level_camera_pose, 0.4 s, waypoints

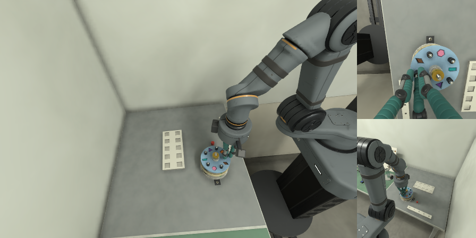R 142 610 342, 0 100 0, -72 0 -69, 12. Base. Camera 711, -7 74 67, 100 9 0
R535653335500600500428500431012 B500500500

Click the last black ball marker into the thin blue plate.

R535656336500600500428500431008
